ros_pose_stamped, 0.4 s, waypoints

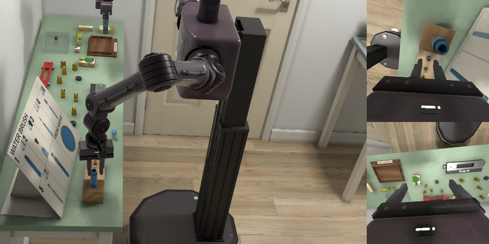R 405 -412 255, 0 0 -100, 0 100 0, 110. L 415 308 67, 0 0 -100, 98 18 0, 28. Base. Camera 385 1629 1298, -15 -79 -60, -99 9 12
right_pose: {position: {x: 0.4050, y: -0.4121, z: 0.2554}, orientation: {x: 0.000, y: -1.000, z: 0.000, w: 0.001}}
right_gripper: {position: 0.1100}
left_pose: {position: {x: 0.4148, y: 0.3076, z: 0.0674}, orientation: {x: -0.641, y: -0.767, z: -0.001, w: 0.002}}
left_gripper: {position: 0.0283}
base: {forward: 0.0000, left: 0.0000, turn_left: 0.000}

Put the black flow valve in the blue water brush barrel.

right_pose: {position: {x: 0.4055, y: -0.4119, z: 0.2552}, orientation: {x: 0.000, y: -1.000, z: 0.000, w: 0.000}}
left_pose: {position: {x: 0.4170, y: 0.3070, z: 0.0377}, orientation: {x: -0.641, y: -0.767, z: 0.000, w: 0.000}}
